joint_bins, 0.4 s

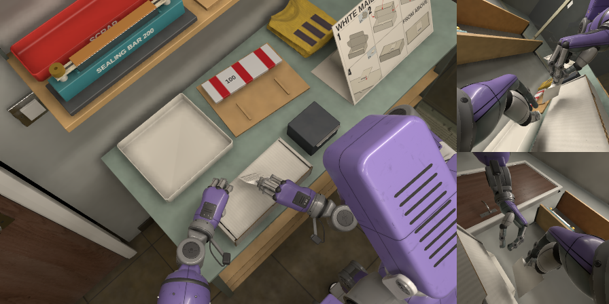R joints 75 35 -108 127 -59 -84 78, 433 6 153, 89 8 -45, 37 44 82, 0, tips 16 47 122, 24 49 125, 6 49 124, -11 43 56. L joints 80 63 -80 108 -32 15 97, 489 91 135, 27 -52 -81, -38 71 -59, 8, tips 15 -35 124, 21 -58 125, 4 -59 125, -13 -59 122. Torso joints 456. Base. Camera 184 260 1199, 34 -22 -92, -69 -72 -8

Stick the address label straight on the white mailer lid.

155 148 111 134 134 174 116 0 127 127 129 128 128 128 128 128 128 128 128 128 130 129 127 129 128 128 129 23 128 128 128 128 128 128 128 128 128 128 128 128 127 128 128 128
